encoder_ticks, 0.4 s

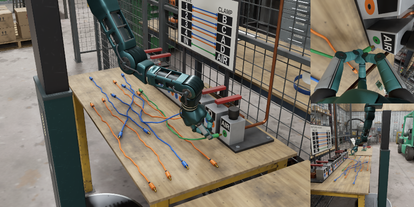R joints 61 25 63 17 -103 -14, 387 -364 883, 55 -15 -82, 47 -75 46, 4, tips 0 -7 151, -10 -6 133, -11 6 151. Torso joints 811. Base. Camera -299 -1374 1605, 37 82 -44, 91 -42 -2
2741,2333,2759,2241,879,1888,4,0,-7,151,-10,-6,133,-11,6,151,811,0,0,2048

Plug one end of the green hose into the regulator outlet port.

2737,2338,2744,2237,892,1883,5,0,13,138,-9,-5,134,8,-5,139,811,0,0,2048
